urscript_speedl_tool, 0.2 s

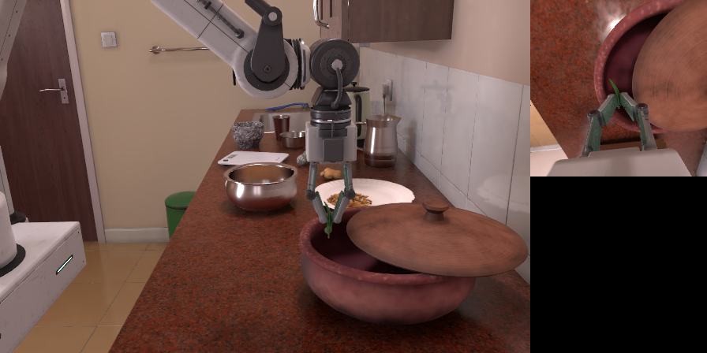R 97 301 732, -1 100 0, 100 1 -4, 8. Base. Camera 452, -1 30 95, 100 4 0

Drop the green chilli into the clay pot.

speedl(in_tool([0.000, -0.002, 0.089, 0.00, 0.00, 0.00]), a=5)
rq_move(241)
set_base([0.000, 0.000, 0.00])
